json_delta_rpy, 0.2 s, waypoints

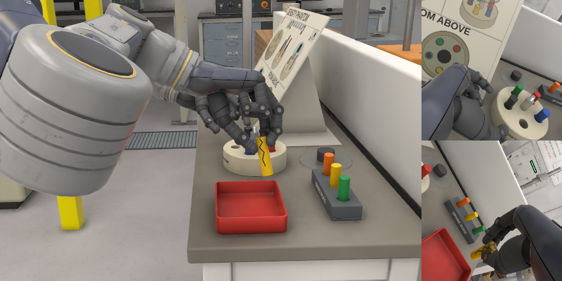R 453 -158 117, 37 -30 -88, 93 22 31, 8, tips 15 35 124, 23 56 125, 6 59 125, -10 43 55, -22 42 51. L 462 108 60, 30 -79 -53, -94 -34 -3, 38, tips 15 -11 125, 15 -83 126, 6 -44 74, -10 -40 66, -21 -39 59. Base. Camera 301 -734 332, 13 93 -34, 99 -15 -3

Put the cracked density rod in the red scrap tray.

{"right": {"position": {"x": 0.0, "y": -10.0, "z": -23.8}, "rotation": {"roll": -0.9, "pitch": -0.1, "yaw": -1.7}, "grip": 0.00, "thumb": {"thumb_x": 0.0, "thumb_y": 9.5, "thumb_z": -3.0}, "index": {"index_x": 0.0, "index_y": -2.5, "index_z": -0.5}, "middle": {"middle_x": -0.3, "middle_y": -6.3, "middle_z": -2.5}, "ring": {"ring_x": 0.3, "ring_y": -0.6, "ring_z": 0.1}, "little": {"little_x": 0.4, "little_y": 0.0, "little_z": -0.1}}, "left": {"position": {"x": -0.1, "y": 0.2, "z": -0.4}, "thumb": {"thumb_x": -0.6, "thumb_y": -0.5, "thumb_z": -0.1}, "index": {"index_x": -0.4, "index_y": 0.5, "index_z": 0.0}, "middle": {"middle_x": 0.0, "middle_y": 0.0, "middle_z": 0.1}, "ring": {"ring_x": -0.8, "ring_y": 0.5, "ring_z": -0.3}, "little": {"little_x": 0.3, "little_y": 0.0, "little_z": 0.0}}}
